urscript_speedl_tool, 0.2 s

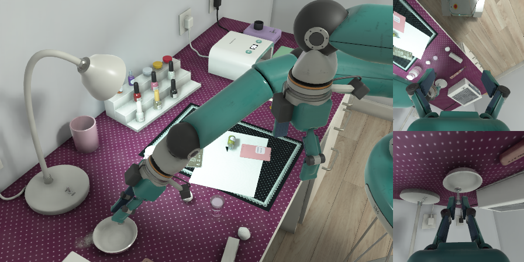R -165 692 543, -62 77 -15, 23 0 -97, 13. L 166 462 483, 0 100 0, 25 0 -97, 96. Camera 777, 0 65 76, 100 -1 0

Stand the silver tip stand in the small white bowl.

speedl(in_tool([-0.040, 0.041, 0.056, -0.07, -0.02, -0.08]), a=5) # right
rq_move(226) # right
speedl(in_tool([-0.002, 0.000, 0.001, 0.00, 0.00, 0.00]), a=5) # left
rq_move(0) # left
